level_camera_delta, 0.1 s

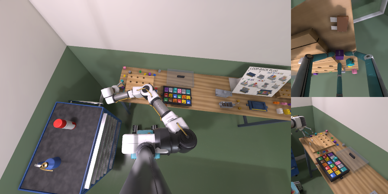R -247 1062 525, 27 79 55, -61 -30 73, 40, tips 0 -26 200, 24 13 200, -23 14 200. Base. Camera 1083, 0 93 36, 100 0 0

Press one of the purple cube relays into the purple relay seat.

R501500500500500500489t500505500i495497500m505497500 B500500500
